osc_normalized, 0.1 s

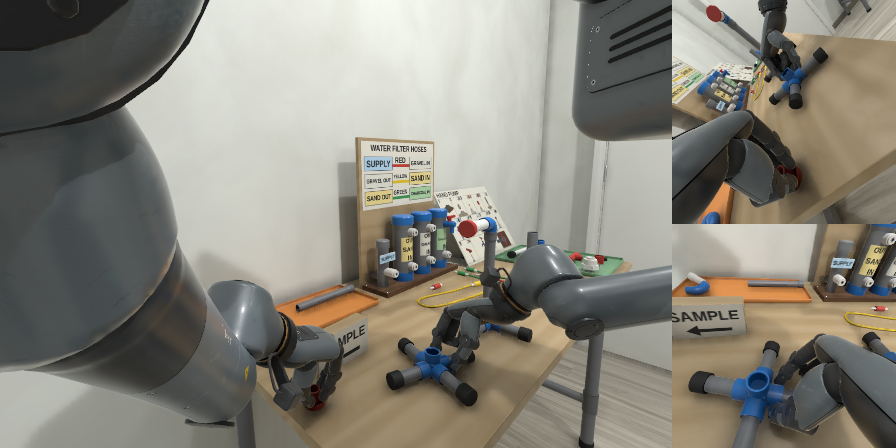R 344 163 21, -20 45 -87, 97 24 -9, 11, tips 17 27 124, 25 64 125, 6 44 69, -13 41 61. L 258 387 26, 27 7 -96, -69 71 -14, 9, tips 16 -33 123, 24 -54 124, 6 -64 124, -14 -43 56. Camera -173 343 351, 99 1 -16, 1 -100 -4

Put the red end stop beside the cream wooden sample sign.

[0.000, 0.000, 0.000, 0.000, 0.000, 0.000, 1.00, -0.001, -0.015, 0.002, 0.000, 0.016, 0.004, 0.000, 0.000, 0.000, 0.000, 0.000, 0.000, 0.000, 0.000, 0.003, 0.000, 0.000, 0.000, 0.78, -0.001, 0.019, 0.003, 0.000, -0.010, 0.000, 0.000, -0.014, 0.004, 0.000, 0.000, 0.000]
